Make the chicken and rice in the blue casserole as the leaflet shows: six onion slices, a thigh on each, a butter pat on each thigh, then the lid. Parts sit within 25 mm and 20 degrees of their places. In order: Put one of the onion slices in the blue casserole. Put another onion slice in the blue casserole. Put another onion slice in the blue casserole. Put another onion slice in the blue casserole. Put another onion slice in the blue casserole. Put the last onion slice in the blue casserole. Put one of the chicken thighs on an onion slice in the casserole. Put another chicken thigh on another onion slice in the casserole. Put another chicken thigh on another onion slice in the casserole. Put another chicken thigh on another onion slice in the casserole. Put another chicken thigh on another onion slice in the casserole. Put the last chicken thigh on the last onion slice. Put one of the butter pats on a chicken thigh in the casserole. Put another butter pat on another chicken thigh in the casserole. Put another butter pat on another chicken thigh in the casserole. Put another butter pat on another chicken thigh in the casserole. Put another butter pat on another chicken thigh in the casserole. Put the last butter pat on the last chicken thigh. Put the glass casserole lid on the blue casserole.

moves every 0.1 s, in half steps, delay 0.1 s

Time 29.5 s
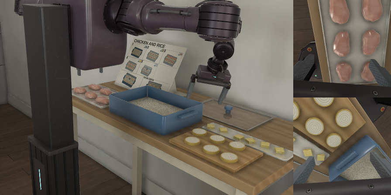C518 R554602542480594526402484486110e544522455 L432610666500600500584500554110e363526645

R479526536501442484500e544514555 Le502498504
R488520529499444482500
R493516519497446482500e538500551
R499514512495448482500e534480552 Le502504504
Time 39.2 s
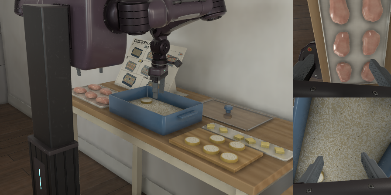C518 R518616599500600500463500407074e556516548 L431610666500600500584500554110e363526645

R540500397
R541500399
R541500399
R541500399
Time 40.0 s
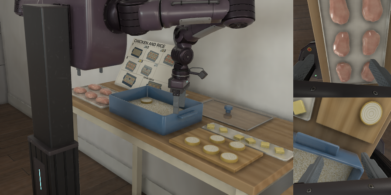C518 R536617555500600500463500407074e566516498 L431610666501600500584500554110e363526645

R537516403
R534528413
R529538428
R517536455
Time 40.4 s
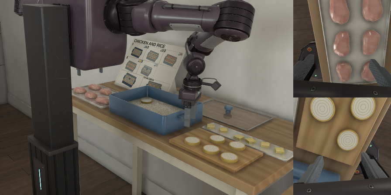C518 R544622535500600500463500407074e556522470 L431610665500600500584500554110e363526645

R506528479e489516487 Le502496504
R504516494
hold
hold
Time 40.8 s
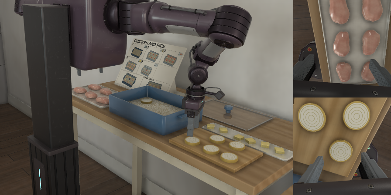C518 R546627530500600500463500407074e552525464 L432610666500600500584500554110e363526645

hold
R498498498
hold
R498500500
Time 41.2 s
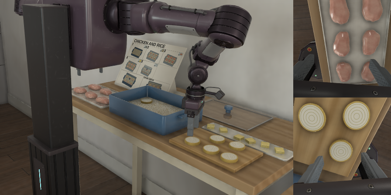C518 R545627530500600500463500407074e552525464 L431610666500600500584500554110e363526645

R498500502
hold
hold
hold
R498512498
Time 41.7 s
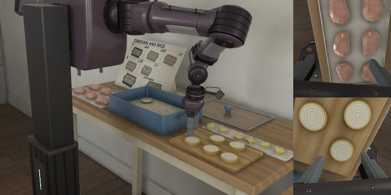C518 R545627531500600500463500407074e553525465 L432610666500600500584500554110e363526645

R498528498
R500538498
R500540500
R498530498
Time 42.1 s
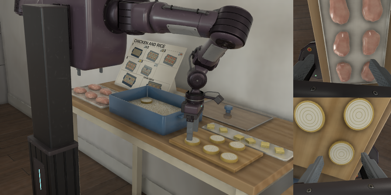C518 R545633531500600500463500407074e554526467 L431610666500600500584500554110e363526645

R500516498500500500479
R500508498
hold
R498500498
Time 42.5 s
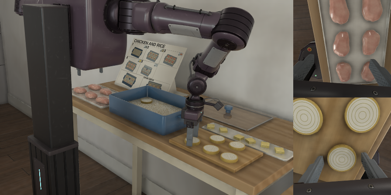C518 R546638531500600500463499407074e556527470 L431610666500600500584500554110e363526645

hold
hold
hold
hold
R498482498
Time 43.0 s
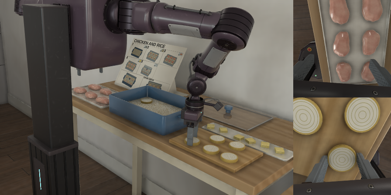C518 R545638531500600500463500407057e556527470 L431610666500600500584500554110e363526645

R496460502
R489436513
R476418528
R462424549500500500500
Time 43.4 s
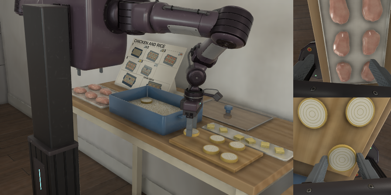C518 R544627533500600500463500407057e554526467 L432610666500600500584500554110e363526645

R447440568
R440460579
R436474583
R432486585e531478648
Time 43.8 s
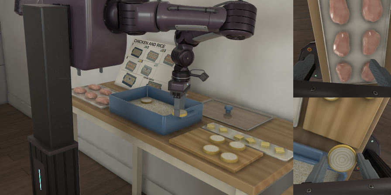C518 R532615549500600500463500407057e563523484 L432610666500600500584500554110e363526645

R432492585e515474651
R434496585e495476651
R432498585e481478642 L498498496
R432498583e470488629
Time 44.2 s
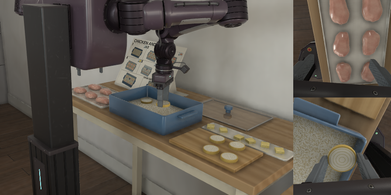C518 R517614569500600499463499407057e566518517 L431610666500600500584500554110e363525645

R432498583
R434500583e452494608
R436502583e443486601
R436508585e437498593
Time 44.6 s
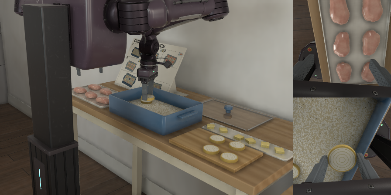C518 R503614588500600499463499407057e558516545 L431610666500600500584500554110e363525645

R434516583
R440526577
R447538568
R460550551
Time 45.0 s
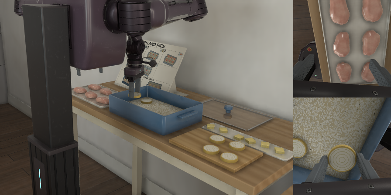C518 R488619607500600499463499407057e543519564 L431610666501600500584500554110e363526645

R474556534
R487552515
R496542502
R500528500
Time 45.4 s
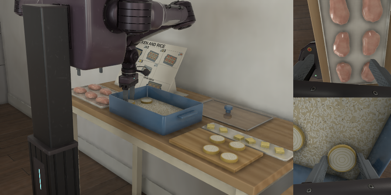C518 R483631614500600500463500407057e534527571 L431610666500600500584500554110e363526645

R500516498502500500517
R500508496
hold
hold
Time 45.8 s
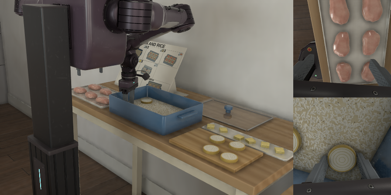C518 R483634614500600500463500407057e533530571 L431610666500600500584500554110e363526645

R502500498
hold
hold
hold
hold
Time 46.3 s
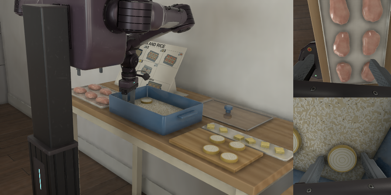C518 R483635614500600500463500407074e533530571 L431610666500600500584500554110e363526645

hold
R500498496
hold
R502498496
hold
R500498496
hold
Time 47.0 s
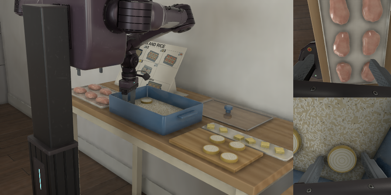C518 R483634614500600500463500407074e533530571 L431610666500600500584500554110e363526645

R500496498
R500484498
R502466494
R515446483
R532434470
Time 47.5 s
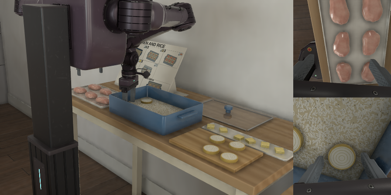C518 R483631614500600501463500407074e534528571 L431610666500600500584500554110e363526645

R551442452
R565458437498500500500
R573474430
R575484430
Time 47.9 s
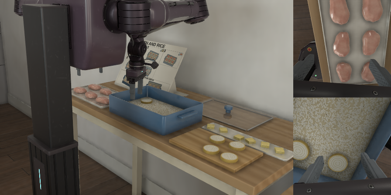C518 R494619604500600500463500407074e546520561 L431610666501600500584500554110e363526645

R575492430
R575496430e546482418
R575498428
R575498428
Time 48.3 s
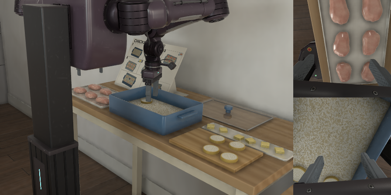C518 R511617589500600500463500407074e559516542 L431610666501600500584500554110e363526645

R577500428
R577500430
R575500430e513490401
R577500428
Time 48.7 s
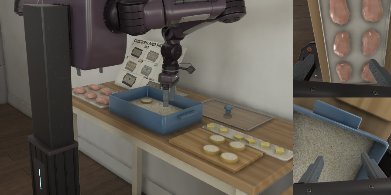C518 R528616574500600500463500407074e566515519 L431610666501600500584500554110e363526645

R575498430
R575500430
R577502428
R577506430
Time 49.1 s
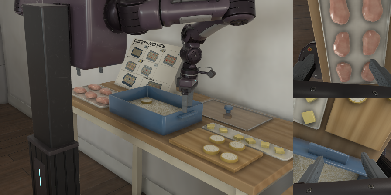C518 R545616558500600500463500407074e565515495 L431610666500600500584500554110e363525645

R575512430
R573518432
R564528441e478528446
R551536452e485528467
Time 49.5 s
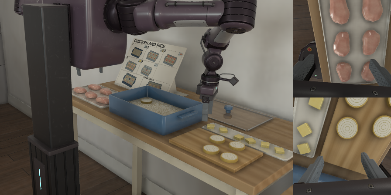C518 R562619543499600500463500407074e559518476 L431610666500600500584500554110e363525645

R530534470
R513526487500500498500
R502514496
hold
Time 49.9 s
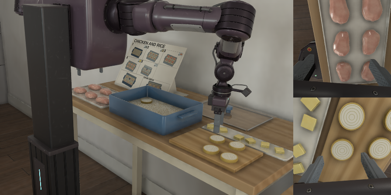C518 R570627536500600500463500407074e557522472 L432610666500600500584500554110e363526645

R498498500
hold
hold
hold
hold
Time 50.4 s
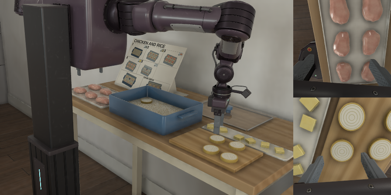C518 R570627536500600500463500407074e557523472 L431610666500600500584500554110e363526645

R498500502
hold
hold
hold
R498512496
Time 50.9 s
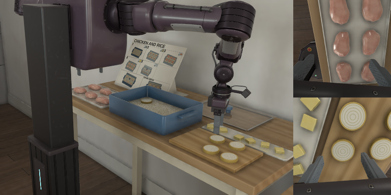C518 R570627537500600500463500407074e558523473 L431610666500600500584500554110e363526645

R498526496e502512506
R498538496e505516512
R498540498
R498530498
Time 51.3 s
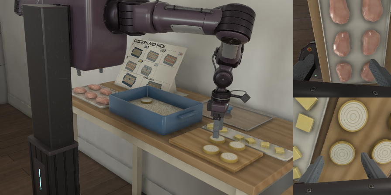C518 R570633536500600500463500407074e558525474 L431610666500600500584500554110e363526645

R500518498500500500479
R500508498
R498502498
R498500498
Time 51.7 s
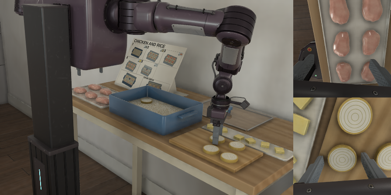C518 R570638536500600500463500407074e559526476 L431610666500600500584500554110e363526645

hold
hold
hold
hold
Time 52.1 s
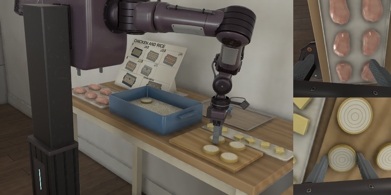C518 R570638536500600500463500407056e559526476 L431610666500600500584500554110e363526645

hold
R498482498
R496462502
R489438515
R478422532
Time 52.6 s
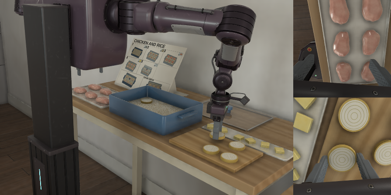C518 R569632537500600500463500407056e558525474 L432610666500600500584500554110e363525645

R464430555500500500500
R453446572
R448464582e532484580
R444478588e531484596 Le504500504
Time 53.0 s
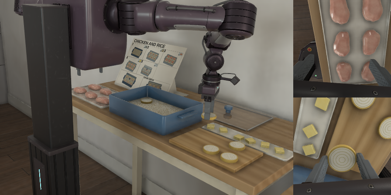C518 R561618550501600500463500407056e561522480 L431610666500600500584500554110e363525645

R442488589e524490604
R442492587
R442494589
R442500587
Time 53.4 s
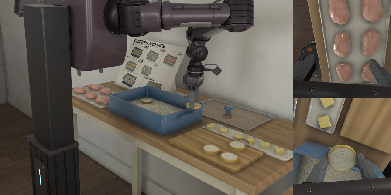C518 R549616571500600500463500407056e566520502 L431610666500600500584500554110e363527645

R444502588
R444502588
R444506586e478506602
R444514584e467508601
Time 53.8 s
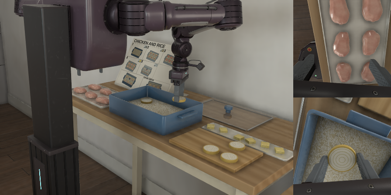C518 R536616591500600499463500407056e565522526 L431610666500600500584500554110e363526645

R448524582
R453534572
R464540555
R477548536
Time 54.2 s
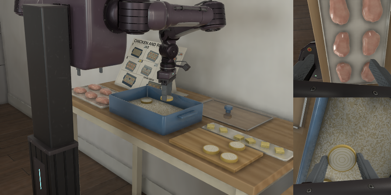C518 R525623609500600499463499407056e557525546 L431610666500600500584500554110e363526645

R489548519
R496540504
R500526498
R500514496502500500518
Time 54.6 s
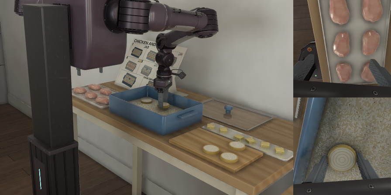C518 R522633613500600500463500407056e552532553 L431610666500600500584500554110e363526645

R500506498
R500502498
hold
hold
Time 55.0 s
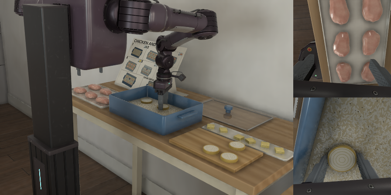C518 R523634613500600500463501407056e552533553 L431610666500600500584500554110e363526645

hold
hold
hold
hold
hold
